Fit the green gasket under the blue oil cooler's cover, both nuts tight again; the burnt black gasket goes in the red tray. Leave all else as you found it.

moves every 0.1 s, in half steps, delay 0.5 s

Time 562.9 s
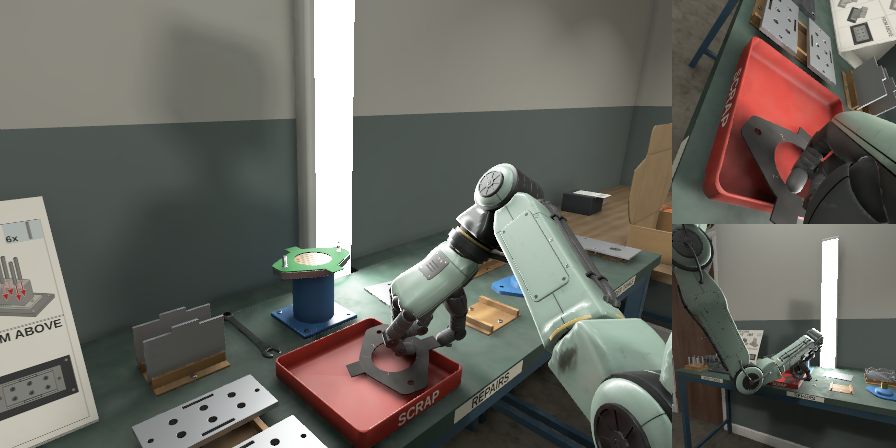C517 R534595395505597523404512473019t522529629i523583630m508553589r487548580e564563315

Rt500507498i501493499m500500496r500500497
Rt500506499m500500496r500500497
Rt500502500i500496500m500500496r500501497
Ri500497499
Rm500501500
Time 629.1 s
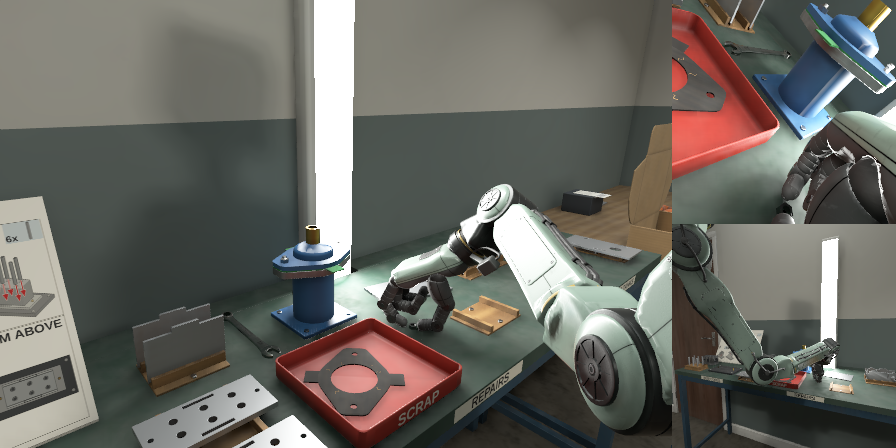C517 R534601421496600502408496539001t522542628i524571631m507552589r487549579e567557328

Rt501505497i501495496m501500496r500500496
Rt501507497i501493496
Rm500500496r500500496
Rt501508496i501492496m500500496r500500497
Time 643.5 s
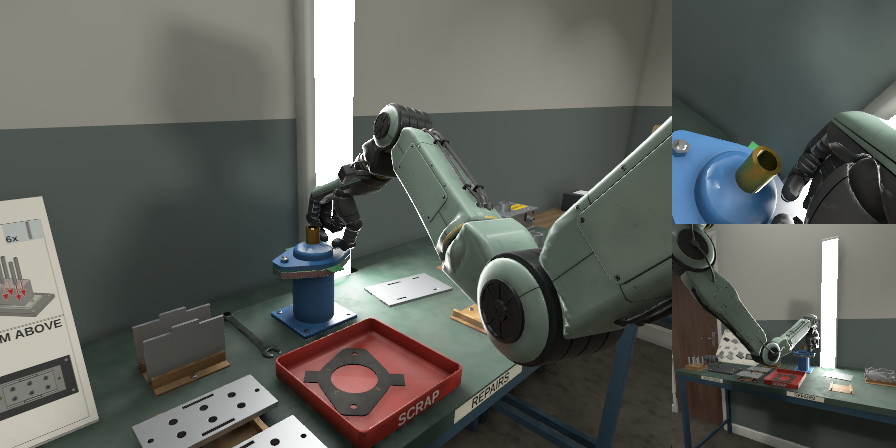C517 R498569438494600507435491576003t523540628i524573630m508553589r487548580e549548338

hold
hold
hold
R492500504
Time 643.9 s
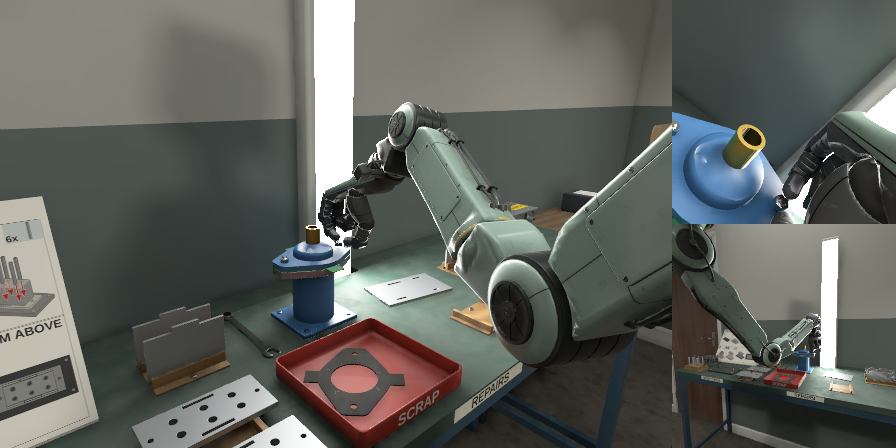C517 R504569441494600507436491576004t522540628i524573631m508553589r487548580e551547341

R483500507
R473500500
R466500489
R469500478
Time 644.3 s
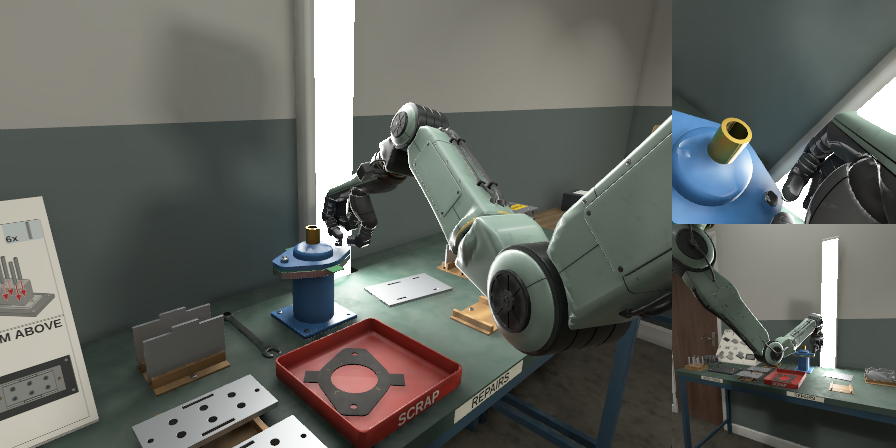C517 R504569442494600507436491576004t522540628i524573630m508553589r487548580e551546341

R473502471t506504499
R488502477t506505498
R512502487t503503499
R535500501t501500500
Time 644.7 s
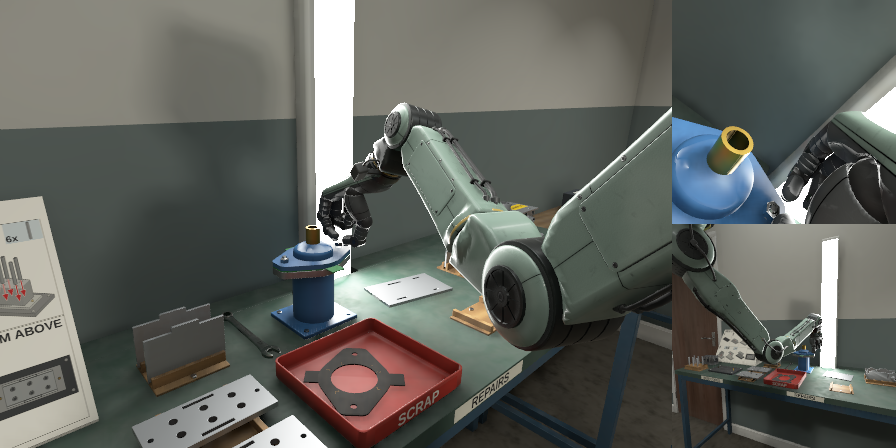C517 R501569443494600507436491576007t517537629i524573630m508553589r487548580e549545342

R540500513t499499500
R529500522
R521502526t499500500
R502502521
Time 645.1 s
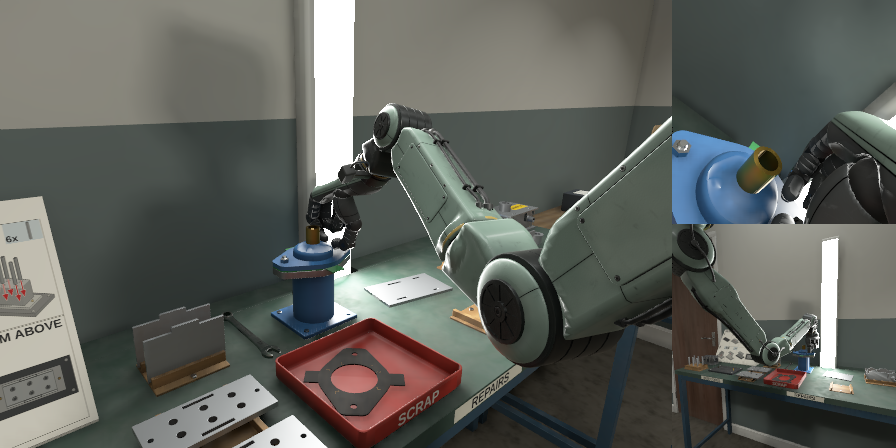C517 R498569438494600507435491576003t524541628i524573630m508553589r487548580e549548338

R479500512
R465500497
R462498486
R469498478
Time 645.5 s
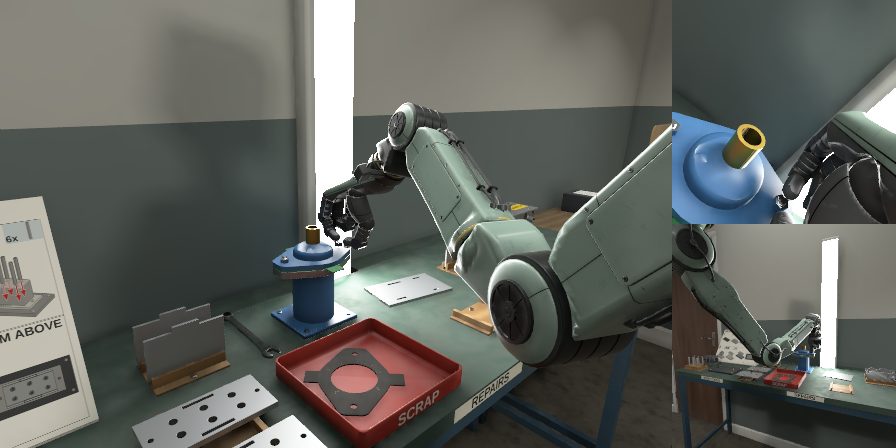C517 R504569441494600507436491576004t523540628i524573631m508553589r487548580e551547341

R477500474t505504499
R490502478t504505498
R512502487
R535500501t500501500
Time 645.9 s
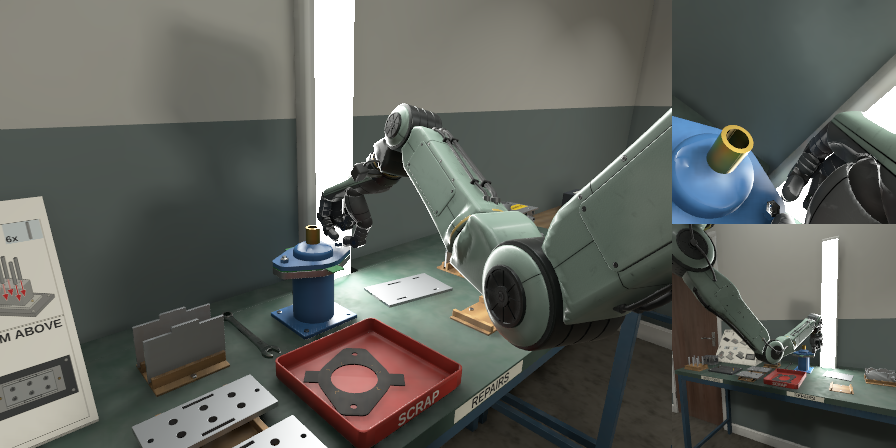C517 R500569442494600507436491576007t518536629i524573630m508553589r487548580e549546342

R541500511
R529500520t499499501
R519502525t499499500
R500504521
